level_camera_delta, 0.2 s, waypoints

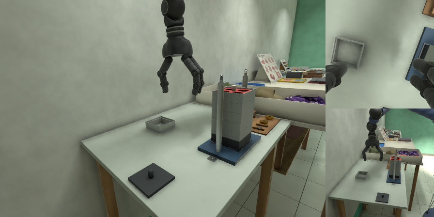R 58 109 605, 6 100 3, 82 -3 -57, 109, tips 0 -66 177, 15 65 178, -15 65 178. Camera 286, -2 29 96, 100 6 0

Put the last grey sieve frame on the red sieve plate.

R469538519504510500501t500500500i500500500m500501500
